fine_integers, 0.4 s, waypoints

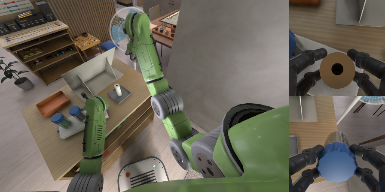R 685 -136 345, 60 -7 -80, 38 -85 36, 37, tips 19 -26 145, 18 27 145, -18 28 145, -18 -28 145. L 540 205 112, 54 37 -75, 57 -82 0, 30, tips 18 23 146, 18 -23 146, -18 -24 146, -18 24 146. Base. Camera 104 -20 716, 56 -16 -81, -28 -96 0
68482,-13630,34520,26799,7251,8668,3694,1883,-2615,14512,1842,2679,14523,-1842,2799,14545,-1842,-2779,14532,54023,20527,11221,-26376,-8172,-9909,2951,1842,2283,14568,1842,-2269,14559,-1842,-2442,14636,-1842,2438,14636,0,0,0

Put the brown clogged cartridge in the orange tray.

68460,-13624,34553,26798,7248,8679,2223,1792,694,12923,2042,-2017,11921,-1642,-2111,11742,-1642,2021,11832,53994,20523,11441,-26374,-8172,-9912,0,1844,738,13950,1842,-233,13639,-1842,27,13356,-1842,-10,13364,-3,-1,-3
